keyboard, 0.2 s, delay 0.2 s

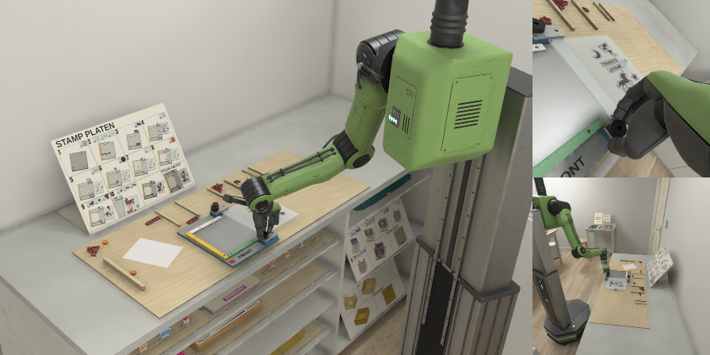R 9 1015 1486, 0 100 0, 34 0 94, 29, tips 15 26 124, 24 69 126, 6 70 125, -10 42 58. Base. Camera 1067, 1 49 87, 100 -2 0

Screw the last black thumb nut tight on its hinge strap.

> k3 q22 j2 index 0 -1 0
